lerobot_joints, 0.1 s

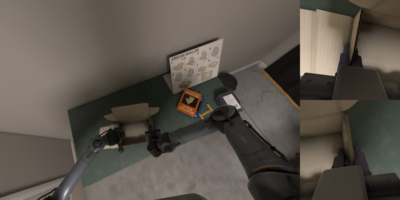R joints 51 19 -123 99 1 -79 117, 352 -42 38, 64 -3 -76, 3 -100 6, 23. L joints -4 30 -34 102 -38 -67 80, 345 176 18, 22 0 -98, 4 -100 1, 7. Torso joints 757. Base. Head -8 68. Camera 216 -8 885, 37 -5 -93, -14 -99 0
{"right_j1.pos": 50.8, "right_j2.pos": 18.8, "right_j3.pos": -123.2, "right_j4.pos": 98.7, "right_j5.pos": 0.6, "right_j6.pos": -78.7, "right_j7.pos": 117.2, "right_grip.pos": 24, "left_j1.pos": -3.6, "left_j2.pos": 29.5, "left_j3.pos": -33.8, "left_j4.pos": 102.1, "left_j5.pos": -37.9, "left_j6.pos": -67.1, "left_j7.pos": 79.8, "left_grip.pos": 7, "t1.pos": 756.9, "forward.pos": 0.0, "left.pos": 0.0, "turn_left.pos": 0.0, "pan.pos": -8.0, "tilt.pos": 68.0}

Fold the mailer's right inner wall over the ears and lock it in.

{"right_j1.pos": 46.5, "right_j2.pos": 18.3, "right_j3.pos": -117.4, "right_j4.pos": 96.1, "right_j5.pos": -4.1, "right_j6.pos": -83.8, "right_j7.pos": 112.4, "right_grip.pos": 18, "left_j1.pos": -3.6, "left_j2.pos": 29.8, "left_j3.pos": -34.0, "left_j4.pos": 102.0, "left_j5.pos": -37.5, "left_j6.pos": -66.7, "left_j7.pos": 79.6, "left_grip.pos": 0, "t1.pos": 756.9, "forward.pos": 0.0, "left.pos": 0.0, "turn_left.pos": 0.0, "pan.pos": -8.0, "tilt.pos": 68.0}
